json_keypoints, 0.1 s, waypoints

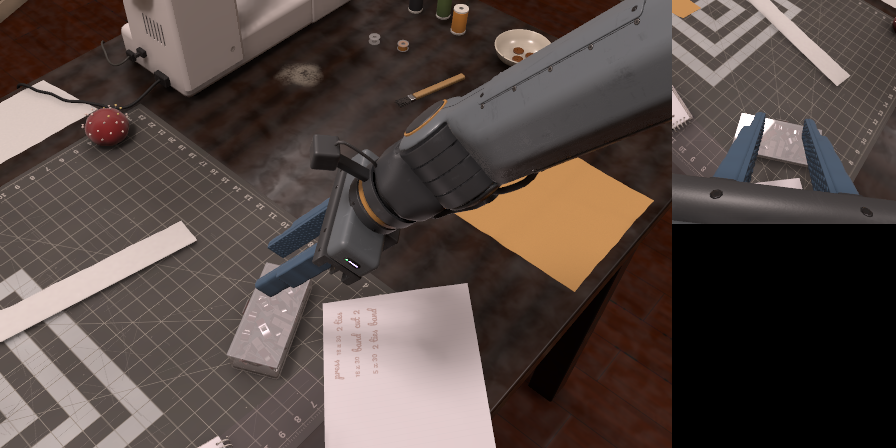R 396 568 1032, 15 62 -77, 97 -23 0, 44. Camera -87 519 1682, 64 -2 -77, -3 -100 0
{"arm": {"points": [378.1, 493.0, 1124.8, 364.7, 574.9, 1032.3, 427.4, 560.1, 1032.5]}}

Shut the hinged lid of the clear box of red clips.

{"arm": {"points": [377.0, 488.6, 1132.0, 351.2, 573.3, 1039.4, 438.7, 551.9, 1039.3]}}
